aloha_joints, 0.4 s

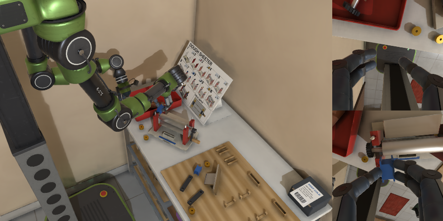R joints -14 12 83 43 -102 85, 496 -40 186, -2 4 -100, 42 -91 -5, 18, tips 0 -18 144, 12 17 146, -12 17 146. L joints -6 -12 102 40 -86 94, 379 121 133, 0 0 -100, -1 -100 0, 37, tips 0 28 146, 12 -27 147, -12 -26 147. Torso joints 830. Base. Camera -94 -996 1223, 39 61 -69, 84 -55 0
[-0.101, -0.213, 1.777, 0.694, -1.507, 1.639, 0.30, 0.000, 0.028, 0.146, 0.012, -0.027, 0.147, -0.012, -0.026, 0.147, -0.236, 0.217, 1.443, 0.744, -1.772, 1.488, 0.14, 0.000, -0.018, 0.144, 0.012, 0.017, 0.146, -0.012, 0.017, 0.146, 0.830, 0.000, 0.000, 0.000]

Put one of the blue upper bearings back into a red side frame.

[-0.100, -0.216, 1.777, 0.694, -1.501, 1.642, 0.30, 0.000, 0.028, 0.146, 0.012, -0.027, 0.146, -0.012, -0.026, 0.147, -0.328, 0.252, 1.334, 0.681, -1.644, 1.499, 0.02, 0.000, -0.004, 0.139, 0.012, 0.006, 0.143, -0.012, 0.006, 0.142, 0.830, 0.000, 0.000, 0.000]
